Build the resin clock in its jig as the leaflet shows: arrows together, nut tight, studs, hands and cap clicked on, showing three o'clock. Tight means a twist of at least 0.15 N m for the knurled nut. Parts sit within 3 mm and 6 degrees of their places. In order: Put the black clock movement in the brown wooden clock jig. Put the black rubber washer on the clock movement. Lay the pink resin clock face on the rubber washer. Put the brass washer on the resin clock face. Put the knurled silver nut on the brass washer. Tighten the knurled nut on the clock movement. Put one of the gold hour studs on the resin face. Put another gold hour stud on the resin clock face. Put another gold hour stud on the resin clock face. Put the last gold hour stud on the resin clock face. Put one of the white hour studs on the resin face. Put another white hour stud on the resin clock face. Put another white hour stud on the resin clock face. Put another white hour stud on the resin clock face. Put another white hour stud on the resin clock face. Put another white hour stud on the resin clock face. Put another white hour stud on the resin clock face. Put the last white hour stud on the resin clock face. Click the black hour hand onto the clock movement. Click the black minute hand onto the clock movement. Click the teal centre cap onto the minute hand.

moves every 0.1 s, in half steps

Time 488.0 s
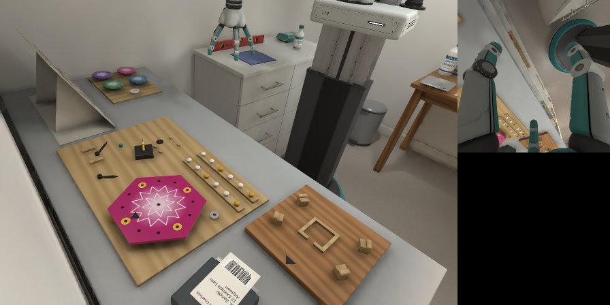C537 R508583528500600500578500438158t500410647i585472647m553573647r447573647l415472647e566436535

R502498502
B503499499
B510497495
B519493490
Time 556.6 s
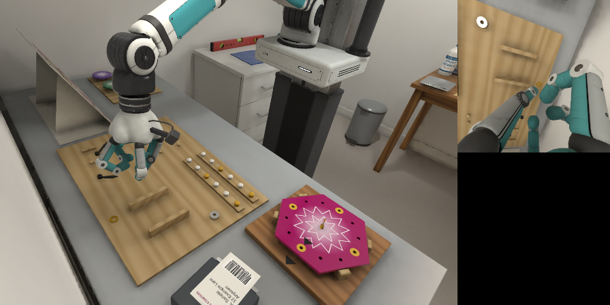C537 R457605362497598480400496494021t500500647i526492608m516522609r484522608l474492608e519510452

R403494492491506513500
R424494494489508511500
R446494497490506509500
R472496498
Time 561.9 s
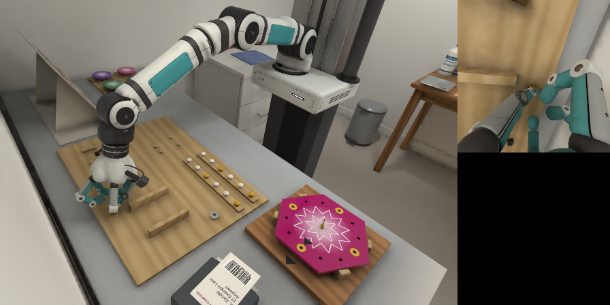C537 R438638367489596473401488499021t500501646i526492608m516522609r484522608l474492608e511546455

R500500530
R502500530
R504500530t500497502
R508500530
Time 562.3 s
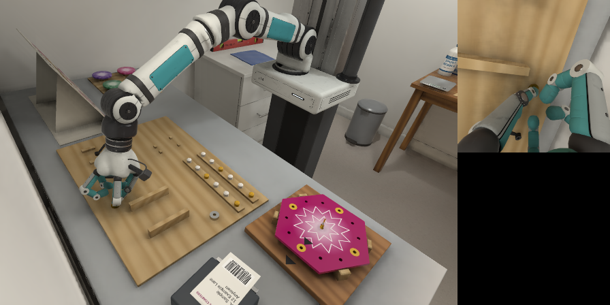C537 R439638372488596473401488499021t500501646i526492608m516522609r484522608l474492608e511539457

R508500530
R508500530t500496502
R508500530
R508500530
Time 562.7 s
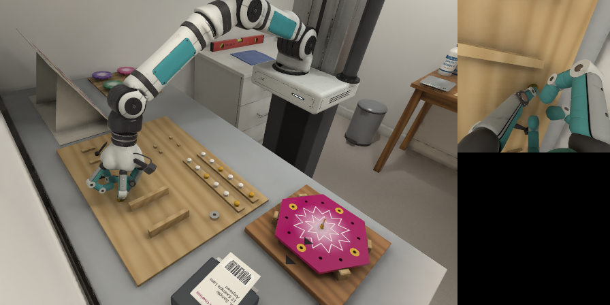C537 R440638378488596473401488499021t500501646i526492608m516522609r484522608l474492608e512533460

R508500530
R508500528t500496502
R505498524
R503482516
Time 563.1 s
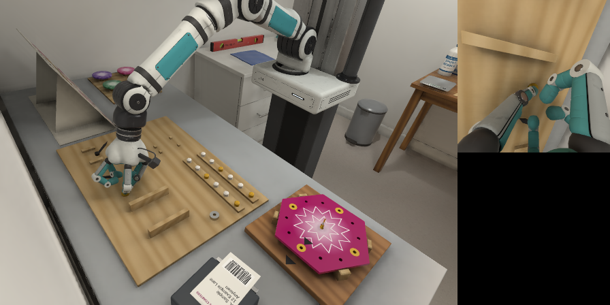C537 R441638383489596473401488499021t500499647i526492608m516522609r484522608l474492608e512528462

R502466506
R500458502t500501500
R502466502t500503499
R500478502
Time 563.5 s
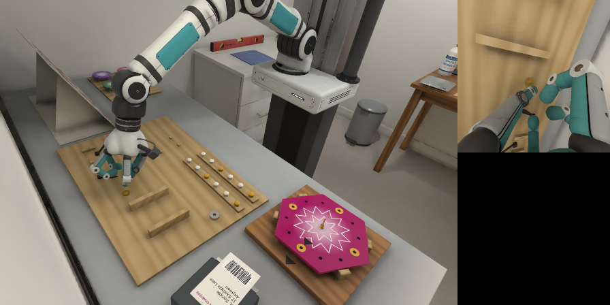C537 R442631383489596473401488499021t500499647i526492608m516522609r484522608l474492608e514524464

hold
hold
hold
R490498509502500500500
R477498517506500500500
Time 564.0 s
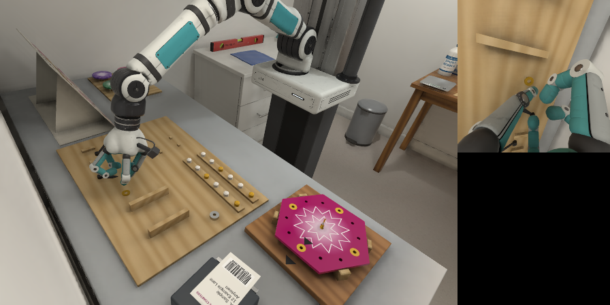C537 R441630383489596474401488499020t500500647i526492608m516522609r484522608l474492608e513524464

R454498531510500499500
R434496540514500501500
R427496546516502501500
R430496542516502501500
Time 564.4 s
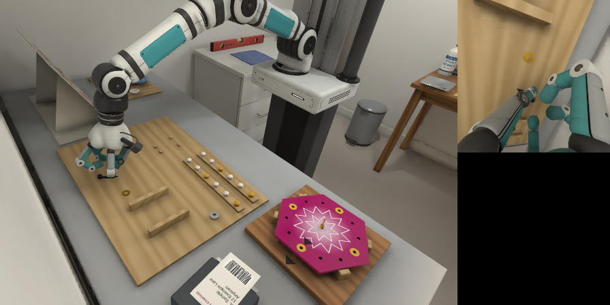C537 R428630391489598483401488498020t500500647i526492608m516522609r484522608l474492608e508532465

R448496533512502501500
R467498522508500502500
R485496513504500502500
hold
